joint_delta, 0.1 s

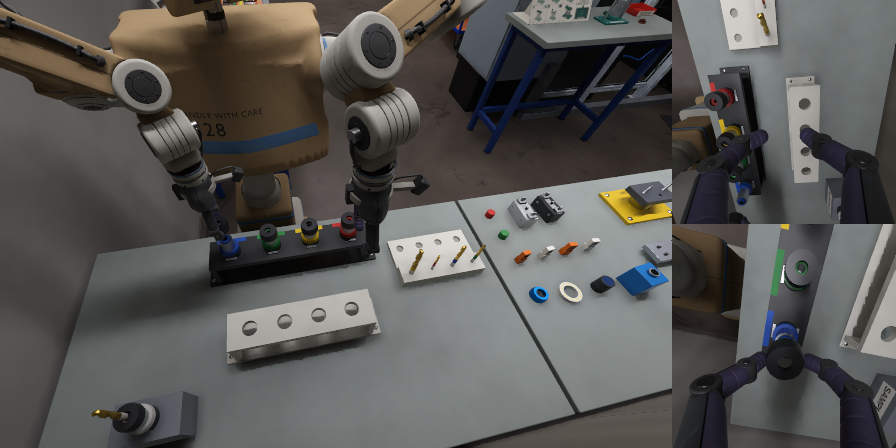R joints 135 2 -115 120 -47 28 -160, 273 -73 204, -2 1 -100, 99 16 -1, 35, tips 0 -25 145, 0 26 146. L joints 135 16 -123 88 -74 43 -26, 417 210 291, 0 0 -100, 100 -3 0, 33, tips 0 25 146, 0 -25 147. Torso joints 546. Base. Camera 702 96 738, -58 13 -81, 19 98 2

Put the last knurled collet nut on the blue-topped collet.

R501498497501503500466485t500528488i500459480 L500500500500500500500501t500501500i500499500 B500500500
